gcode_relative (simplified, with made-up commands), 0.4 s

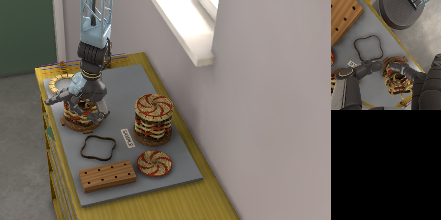R 547 35 134, -12 8 -99, -60 79 14, 16, tips 0 -21 158, 30 125 157, 0 18 160, -30 122 159. Base. Camera 119 -1235 1315, 38 66 -65, 89 -45 7

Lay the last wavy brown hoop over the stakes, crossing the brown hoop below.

G91 G1 X-0.7 Y-1.2 Z-28.7 A1.3 B-1.1 C15.9 S16.0
